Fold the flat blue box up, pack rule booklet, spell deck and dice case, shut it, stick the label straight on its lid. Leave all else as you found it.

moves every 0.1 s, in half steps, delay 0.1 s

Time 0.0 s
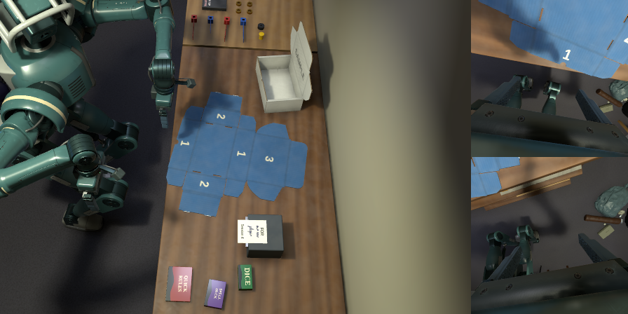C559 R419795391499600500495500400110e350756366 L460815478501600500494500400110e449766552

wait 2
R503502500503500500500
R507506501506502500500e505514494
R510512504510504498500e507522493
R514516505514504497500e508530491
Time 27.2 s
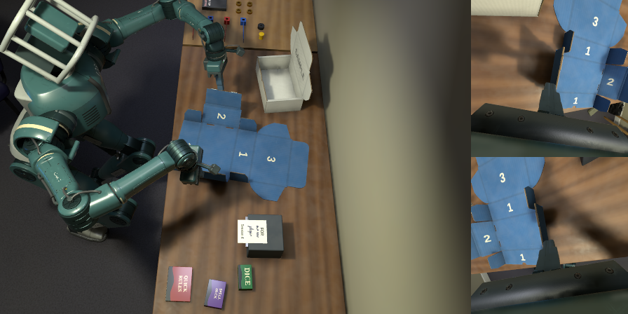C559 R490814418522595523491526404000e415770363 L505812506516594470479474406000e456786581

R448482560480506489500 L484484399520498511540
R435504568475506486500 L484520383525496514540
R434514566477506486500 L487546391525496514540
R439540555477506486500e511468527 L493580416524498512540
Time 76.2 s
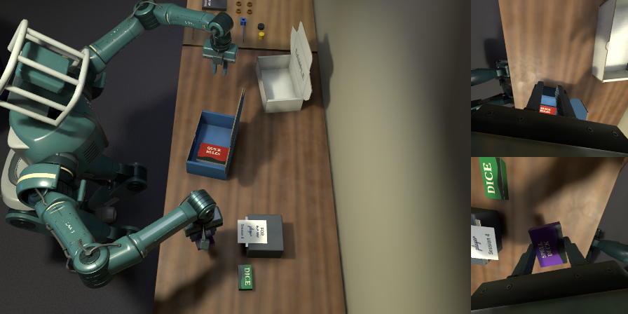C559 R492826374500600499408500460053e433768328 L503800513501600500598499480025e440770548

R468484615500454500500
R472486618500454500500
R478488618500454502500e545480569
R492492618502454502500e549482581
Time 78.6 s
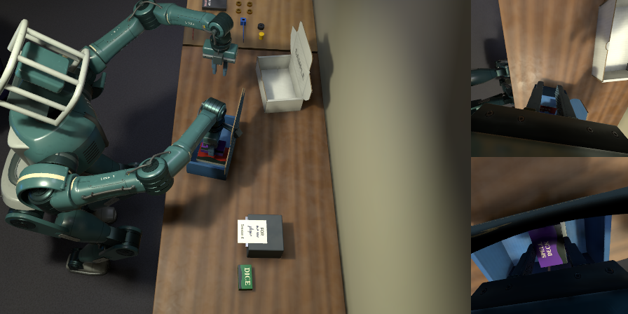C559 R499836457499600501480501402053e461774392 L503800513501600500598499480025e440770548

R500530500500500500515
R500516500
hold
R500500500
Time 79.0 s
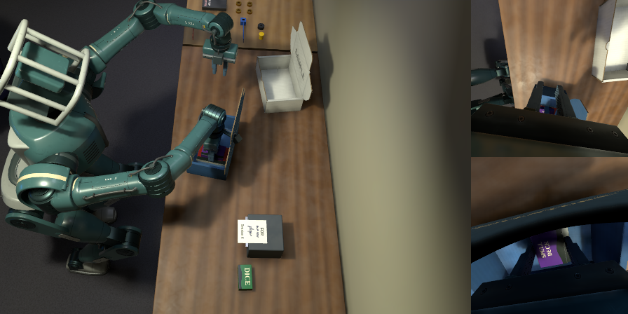C559 R499843457499600501480501402062e462777392 L503800513501600500598499480025e440770548

hold
hold
hold
R490448500500500500496
R480402494
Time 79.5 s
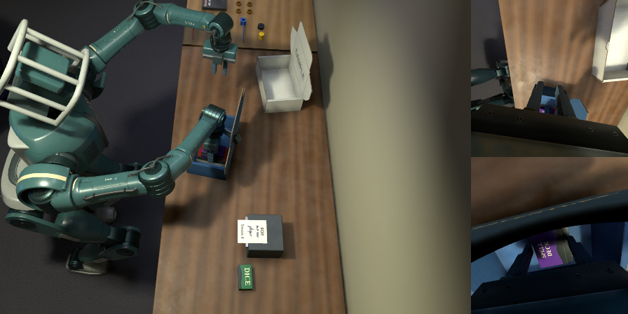C559 R499843457499600501480500402068e462777392 L503800513501600500598499480025e440770548

R471394464500506500500e483434454
R463424427500514500500e479440420
R462456399500526500500
R460480383500538502500
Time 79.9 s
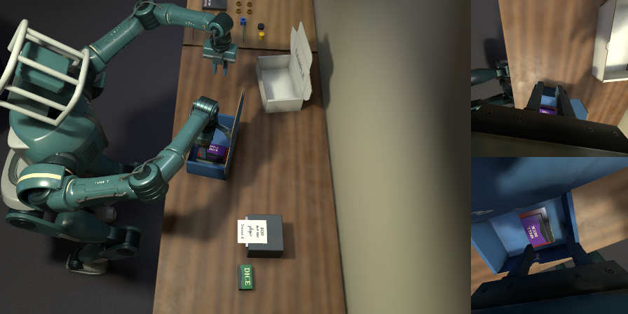C559 R492823446500600501474501404064e459765382 L503800513501600500598499480025e440770548

R464494377500542502500
R468498375500544502500
R484500374500544502500e452496395
R502502374500544502500e452502409
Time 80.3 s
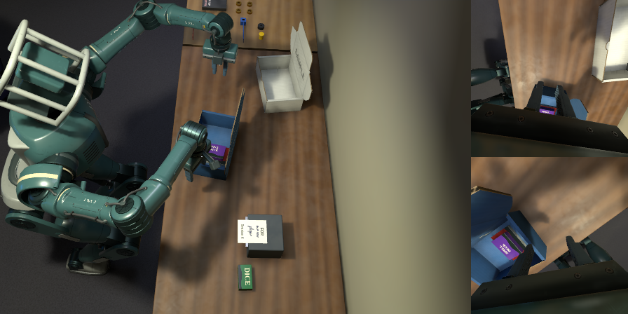C559 R485821421500600501446501416064e451761357 L503800513501600500598499480025e440770548

R528504380498544502500e459508429
R550506385498544500500
R564506391500542500500
R570508393500542500500
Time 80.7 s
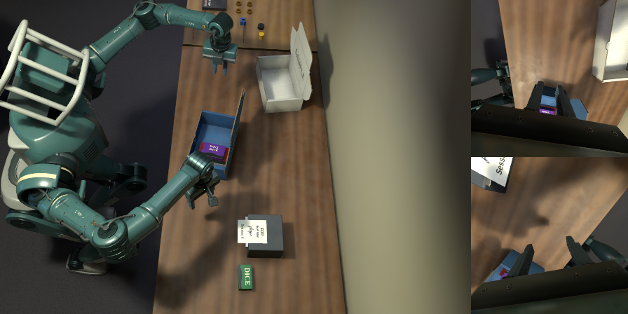C559 R493822396500600500422500437064e443763341 L503800513501600500598499480025e440770548

R572508393498542500500
R572508395498542500500
R570506395500542500500e510512504
R570508395500542500500e516514512
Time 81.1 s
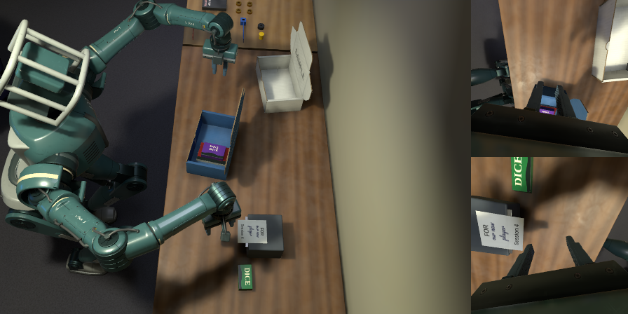C559 R508823373499600500407499464064e442767337 L503800513501600500598499480025e440770548

R572508395498542498500e526518522
R570516399498540498500e535526533
R559540417500528498500e539534537
R545562439500514500500e537546537
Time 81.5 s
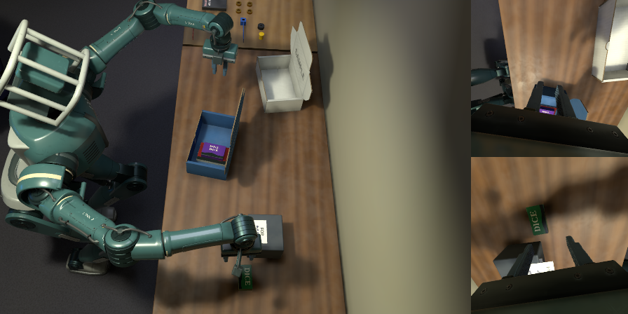C559 R522826352499600501400499494064e447771341 L503800513501600500598499480025e440770548

R527548466
R510518490
R502500502498498498500
hold
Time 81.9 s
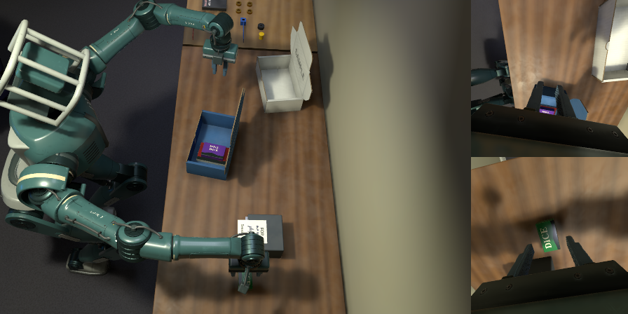C559 R527834345499600501400499497064e452778346 L503800513501600500598499480025e440770548

hold
R504528498500498500500
R504552496500496500500
R502552498
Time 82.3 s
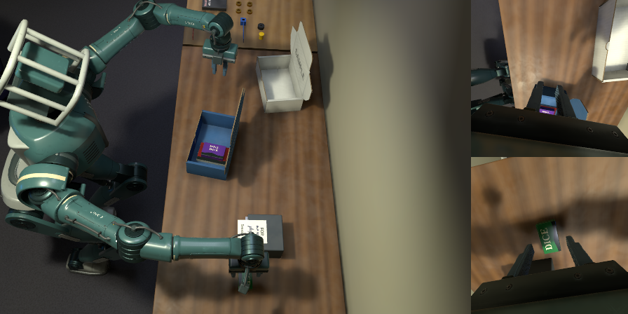C559 R527838345499600501400499496064e452779346 L503800513501600500598499480025e440770548

R500534500
R502526502
R500524500500500500485
R500514500
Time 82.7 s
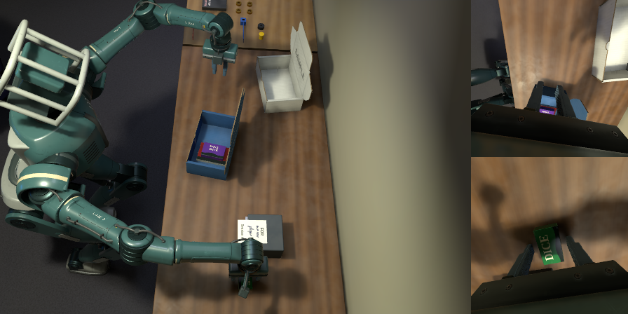C559 R527846345499600500400499495064e453783346 L503800513501600500598499480025e440770548

R500504500
hold
R500500500500500500489
R500500500
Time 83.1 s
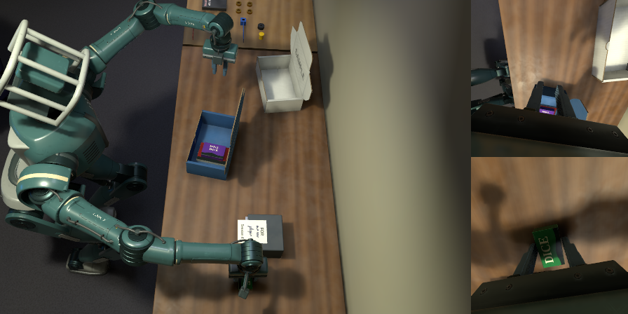C559 R527847345499600501400499495045e453784346 L503800513501600500598499480025e440770548

hold
hold
R500500500500500500496
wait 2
R494450508500498500500
R486406522500492500500
R467410549500476500500
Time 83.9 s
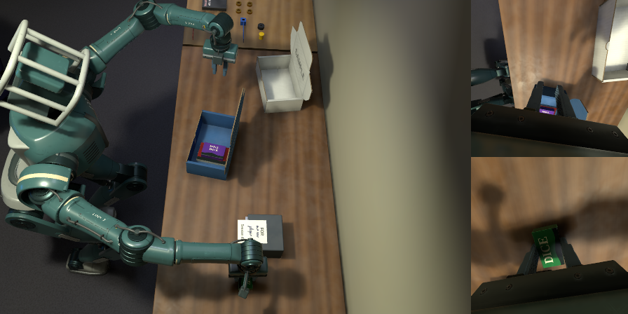C559 R527844346499600500400499494041e452782345 L503800513501600500598499480025e440770548

R449448575500458500500
R438470591500446500500
R432478601500444500500e470470475
R428482615502440502500e480474488
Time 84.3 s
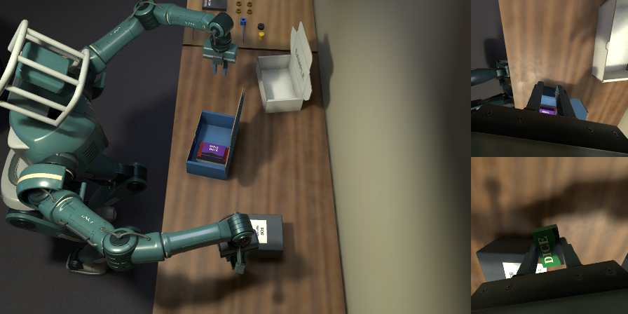C559 R518829358500600499405500469041e445772338 L503800513501600500598499480025e440770548

R428484607502442502500e486480494
R428484603502442502500e494482502
R430486605500440502500
R430484607500440502500
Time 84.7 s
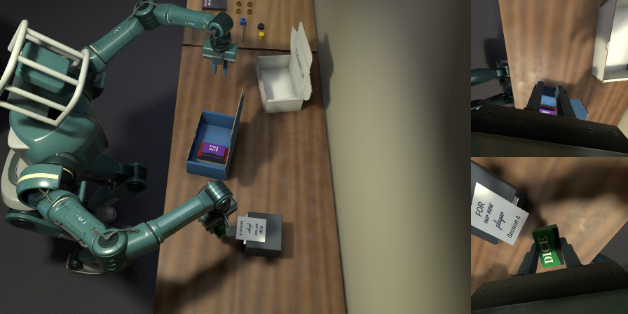C559 R502825381500600500427500432041e441767337 L503800513501600500598499480025e440770548

R430486607500442502500
R442486611502442500500
R462488617502442500500e533480563
R492492620500444502500
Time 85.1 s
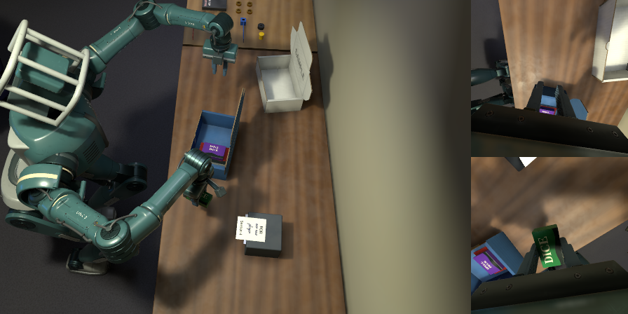C559 R488822404500600500463500407041e445764343 L503800513501600500598499480025e440770548

R520494620500444502500
R540498619500460500500
R548500613500480498500
R535500577
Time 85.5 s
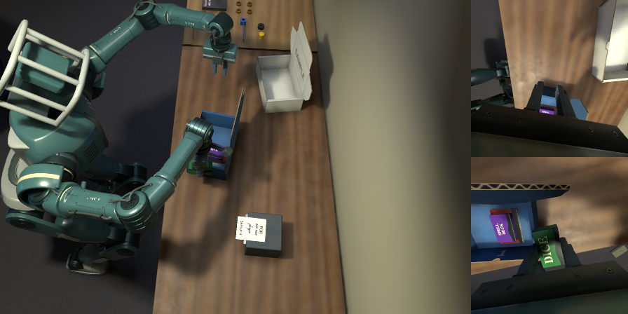C559 R491821430499600500499500400041e455763364 L503800513501600500598499480025e440770548

R515502530
hold
hold
hold
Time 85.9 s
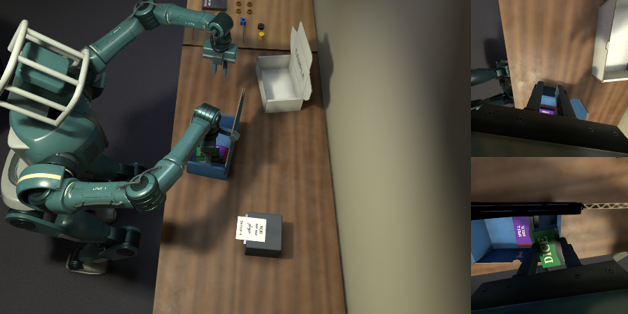C559 R495821440500600500502500400041e458764374 L503800513501600500598499480025e440770548

hold
hold
R502498498
hold
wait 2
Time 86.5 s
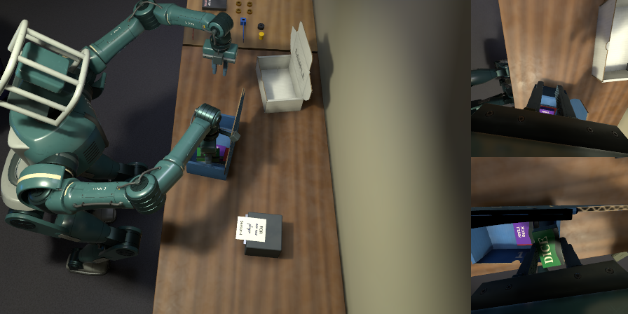C559 R495821439500600500502500400041e458764374 L503800513501600500598499480025e440770548

B500501499
B500504497
B499510494
B498516490
B498522486
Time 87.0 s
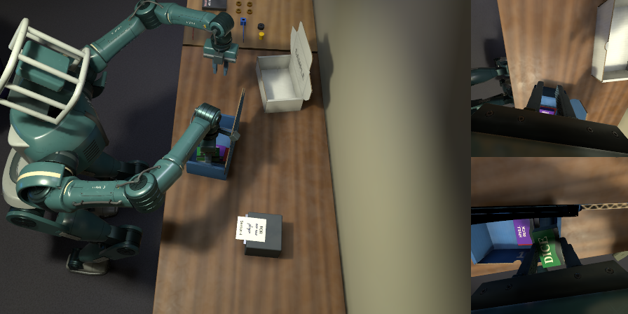C559 R495821440500600500501500400041e457764375 L504800514501600500598499479025e441770549

B498527483
B498530480
B498533478
B497535477
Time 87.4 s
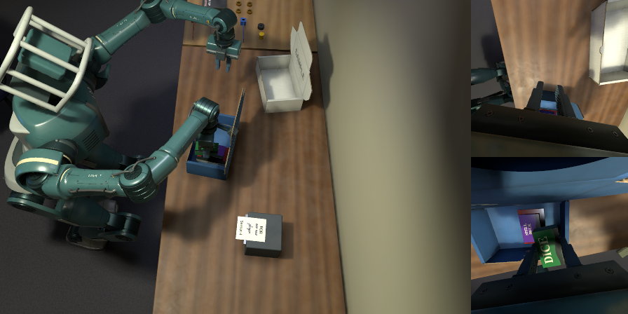C559 R494821446500600500495500400041e453764382 L506800519501600500597499474025e445770557

B497537476
B497537476
B498536476
B498533478
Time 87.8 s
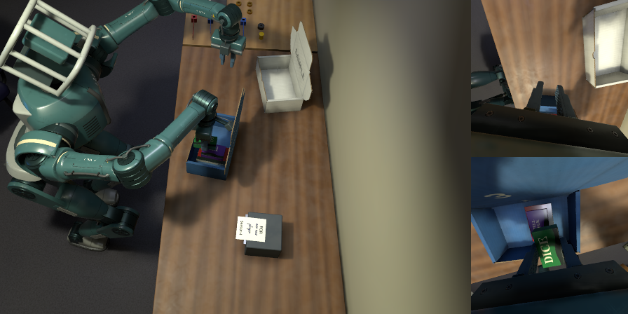C559 R492821453500600500488500401041e447764392 L510800525501600500594499467025e452770567

B498530480
B498527483
B498522485
B498517488
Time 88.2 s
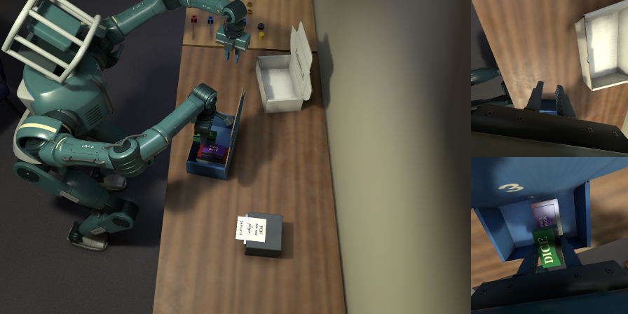C559 R492821458500600500483500402041e443764401 L514800529501600499592499462025e458770575

B499511492
B500506497
hold
hold
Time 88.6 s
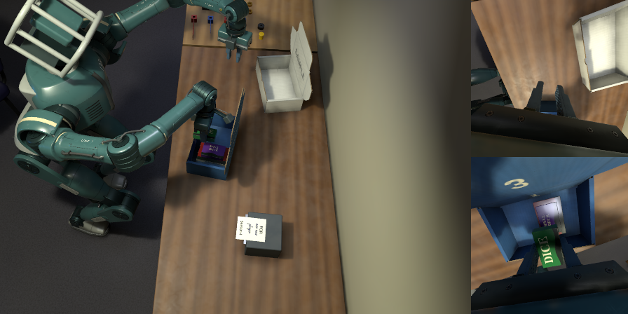C559 R492821460500600500481500402041e441764404 L515800531501600499592499460025e461770578

hold
hold
R520510490
R539524480
